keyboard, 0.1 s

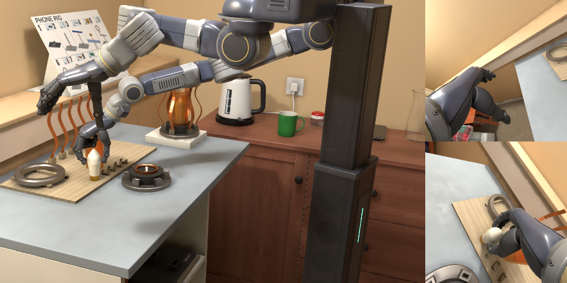R -330 560 1453, 0 100 0, -98 0 -20, 42, tips 15 17 124, 24 74 125, 6 74 125, -10 40 66, -22 39 59. L -283 315 1072, -20 98 2, 97 20 -11, 96, tips 15 12 123, 21 -106 124, 4 -106 125, -13 -107 122, -28 -104 102. Base. Camera 637, 1 32 95, 100 -4 0

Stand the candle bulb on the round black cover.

R> x8 thumb 0 1 0 index 0 -2 0 middle 0 -2 0
